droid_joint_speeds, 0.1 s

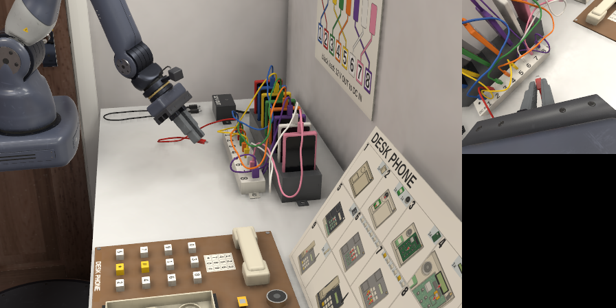R joints 12 36 125 31 -25 -13, 454 -129 905, 58 -34 -74, -52 -85 -2, 11. Torso joints 532. Base. Camera 312 -1496 1535, 14 88 -44, 99 -17 -1

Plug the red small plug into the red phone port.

[0.11, -0.53, -0.05, -0.73, 0.86, -0.09, 1.00, 0.001, 0.000, 0.000, 0.00]
